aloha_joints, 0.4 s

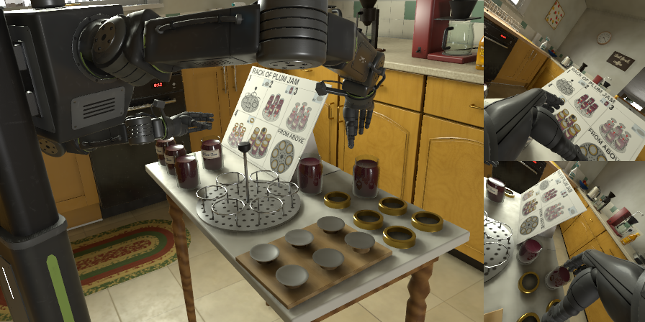R joints -35 99 17 99 110 -37 -24, 476 -429 194, -4 -1 -100, 89 46 -4, 80, tips 12 -7 104, 18 85 106, 3 86 106, -10 86 102, -24 85 87. L joints 12 27 -66 123 -52 -64 157, 433 -12 178, 66 -73 -17, -74 -67 0, 81, tips 13 10 103, 18 -89 104, 3 -90 105, -10 -90 102, -24 -88 86. Torso joints 730. Base. Camera -354 -848 532, 68 62 -39, 65 -75 -7
[0.212, 0.476, -1.151, 2.151, -0.916, -1.117, 2.733, 1.00, 0.013, 0.010, 0.103, 0.018, -0.089, 0.104, 0.003, -0.090, 0.105, -0.010, -0.090, 0.102, -0.024, -0.088, 0.086, -0.614, 1.735, 0.293, 1.728, 1.912, -0.654, -0.423, 0.99, 0.012, -0.007, 0.104, 0.018, 0.085, 0.106, 0.003, 0.086, 0.106, -0.010, 0.086, 0.102, -0.024, 0.085, 0.087, 0.730, 0.000, 0.000, 0.000]

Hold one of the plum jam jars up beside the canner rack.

[0.212, 0.475, -1.150, 2.148, -0.915, -1.117, 2.734, 1.00, 0.013, 0.010, 0.103, 0.018, -0.089, 0.104, 0.003, -0.090, 0.105, -0.011, -0.090, 0.102, -0.024, -0.088, 0.086, -0.264, 1.346, 0.176, 1.903, 1.508, -0.945, -0.275, 0.99, 0.012, -0.007, 0.105, 0.018, 0.085, 0.106, 0.003, 0.085, 0.106, -0.010, 0.086, 0.102, -0.024, 0.085, 0.088, 0.730, 0.000, 0.000, 0.000]
